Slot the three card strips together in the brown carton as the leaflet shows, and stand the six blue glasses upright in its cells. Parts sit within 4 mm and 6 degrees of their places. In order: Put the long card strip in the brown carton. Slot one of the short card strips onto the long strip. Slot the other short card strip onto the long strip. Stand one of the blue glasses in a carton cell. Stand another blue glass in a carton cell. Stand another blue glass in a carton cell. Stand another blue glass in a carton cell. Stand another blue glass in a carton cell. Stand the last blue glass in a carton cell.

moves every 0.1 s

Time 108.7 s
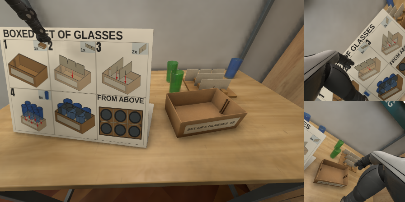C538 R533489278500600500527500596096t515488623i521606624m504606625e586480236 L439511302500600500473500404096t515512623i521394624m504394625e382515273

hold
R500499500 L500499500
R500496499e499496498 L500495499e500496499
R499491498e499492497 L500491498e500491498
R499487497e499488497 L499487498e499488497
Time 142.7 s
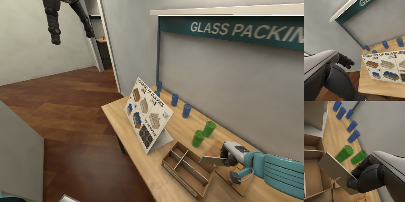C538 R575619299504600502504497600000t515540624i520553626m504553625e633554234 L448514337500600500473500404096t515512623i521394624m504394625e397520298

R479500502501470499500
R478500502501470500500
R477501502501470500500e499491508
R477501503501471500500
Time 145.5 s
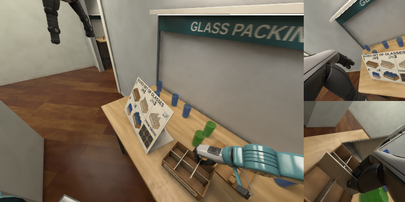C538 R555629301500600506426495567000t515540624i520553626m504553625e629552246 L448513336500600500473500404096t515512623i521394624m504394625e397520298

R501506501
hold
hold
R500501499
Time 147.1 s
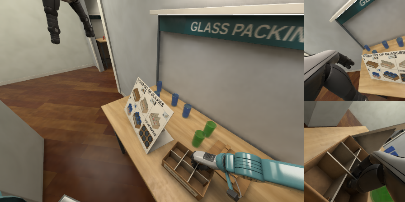C538 R555643301498600505426495567000t515540625i521553626m504553625e626560248 L448513336500600500473500404096t515512623i521394624m504394625e397520298

Rt500499500i500501500m500502500
Rt500498500i500502500m500502500
Rt500498500i500503500m500503500
Rt500494500i499508500m500506500
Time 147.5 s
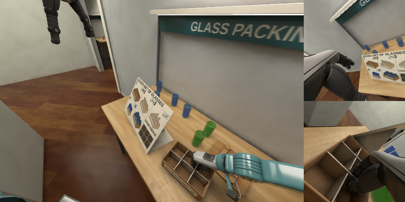C538 R555643301499600505426495567003t515538625i521555626m504555625e626561248 L448513336500600500473500404096t515512623i521394624m504394625e397520298

Ri500507500
Ri500504500m500504500
Ri501501500
Rt501500500
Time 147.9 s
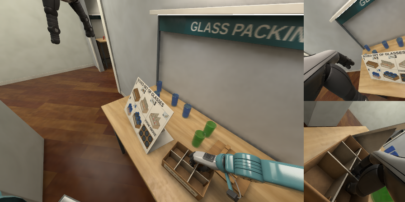C538 R555643301499600505426496567014t514532625i520561626m504561625e626561248 L448513336500600500473500404096t515512623i521394624m504394625e397520298

R500497500
R500483500
R501467500500502500500t500498500i500502500m500502500e505477498
R502457500500508500500t500492500i500507500m500508500
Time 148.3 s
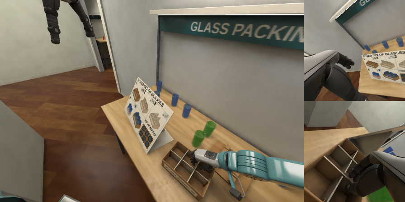C538 R555636301499600505427495568015t515532625i521562626m504561625e627556247 L448514336500600500473500404096t515512623i521394624m504394625e397520298

R507456499499515500500t500487500i500513500m500513500
R523465497499520500500t500483500i500517500m500514500
R540476496499523500500t500482499i500518499m500516500
R550488495499525500500t500486499i500514499m500514500
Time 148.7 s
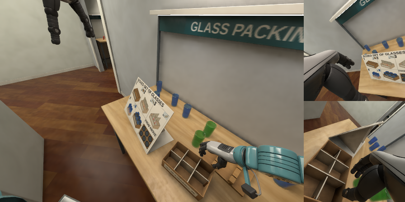C538 R565621300500600504448496585047t515516625i521579626m504577625e633551236 L448514337500600500473500404096t515512623i521394624m504394625e397520298

R553496494499526500500t500491500i500508500
R554500494499526500500
R554500494499527500500
R554500494499528500500
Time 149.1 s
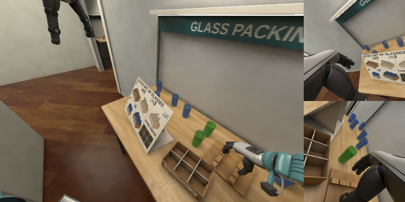C538 R588620298501600503485497599065t515507625i521587626m504586625e636550219 L448514337500600500473500404096t515512623i521394624m504394625e397520298

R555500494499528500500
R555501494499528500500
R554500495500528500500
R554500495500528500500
